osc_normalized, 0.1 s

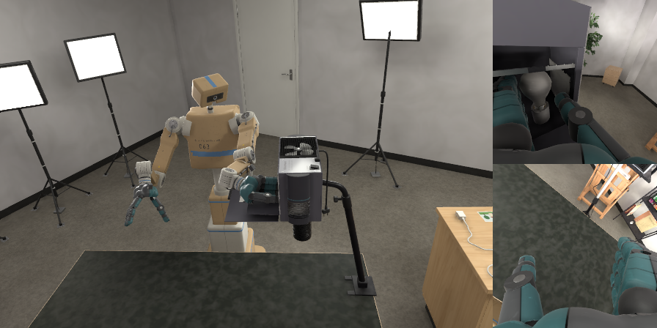R 696 -236 498, 67 14 -73, 52 -80 32, 156, tips 0 -96 181, 43 93 184, 14 93 184, -14 93 184, -43 93 184. L 858 435 710, 51 85 -15, 86 -50 10, 63, tips 0 -26 178, 43 -115 173, 14 -115 173, -14 -115 173, -43 -115 173. Camera 1997 500 1524, -87 -14 -48, -11 99 -9

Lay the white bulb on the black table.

[0.000, 0.001, 0.000, 0.000, 0.000, 0.000, -1.00, 0.000, 0.000, 0.000, 0.000, 0.000, 0.000, 0.000, 0.000, 0.000, 0.000, 0.000, 0.000, 0.000, 0.000, 0.000, -0.001, 0.030, -0.003, 0.000, 0.000, 0.000, 0.15, 0.000, 0.010, 0.006, 0.000, 0.000, 0.000, 0.000, 0.000, 0.000, 0.000, 0.000, 0.000, 0.000, 0.000, 0.000]
